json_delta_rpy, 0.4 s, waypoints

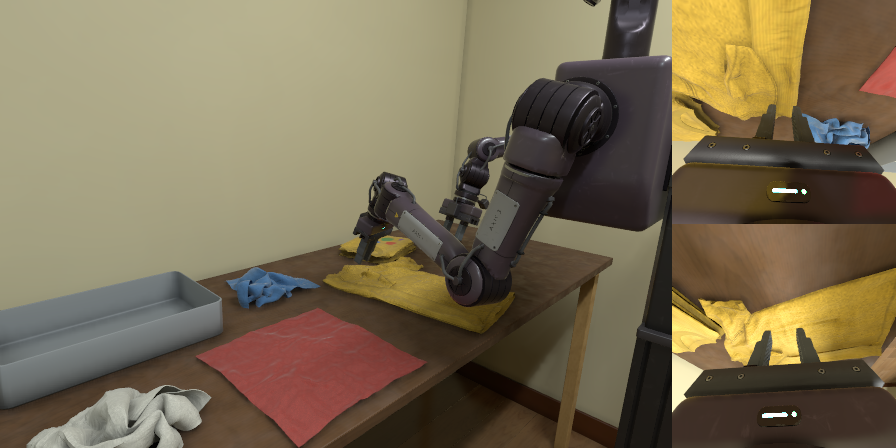R 467 -150 909, 11 34 -94, -99 14 -6, 35. L 553 123 902, 35 5 -93, -13 99 0, 23. Base. Camera -195 935 1271, 70 -67 -25, -69 -73 2

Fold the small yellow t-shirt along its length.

{"right": {"position": {"x": 53.3, "y": -13.2, "z": -2.2}, "rotation": {"roll": -3.1, "pitch": 3.1, "yaw": -24.4}, "grip": 0.34}, "left": {"position": {"x": -2.6, "y": 1.3, "z": 7.3}, "rotation": {"roll": 0.1, "pitch": -0.4, "yaw": -1.3}, "grip": 0.24}}
